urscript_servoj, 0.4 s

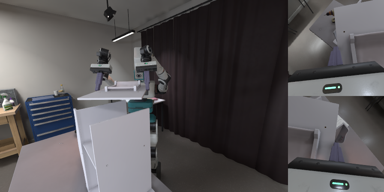R joints 126 12 -91 42 -88 96 28, 650 -163 591, 49 -4 -87, 0 -100 5, 0. L joints 114 6 -56 42 57 -110 -150, 643 149 592, 48 7 -87, 6 -100 -5, 0. Torso joints 401. Base. Camera 1342 225 703, -97 -14 -22, -13 99 -3
servoj([2.1910, 0.2038, -1.5942, 0.7257, -1.5361, 1.6702, 0.4915]) # right
rq_move(255) # right
servoj([1.9869, 0.1065, -0.9734, 0.7329, 0.9864, -1.9125, -2.6203]) # left
rq_move(255) # left
set_torso([0.401])
set_base([0.000, 0.000, 0.0000])

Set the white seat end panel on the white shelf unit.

servoj([2.1918, 0.2020, -1.5658, 0.7473, -1.5001, 1.6485, 0.5042]) # right
servoj([1.9846, 0.0980, -0.9471, 0.7537, 1.0191, -1.8931, -2.6049]) # left
set_base([0.008, 0.000, 0.0000])
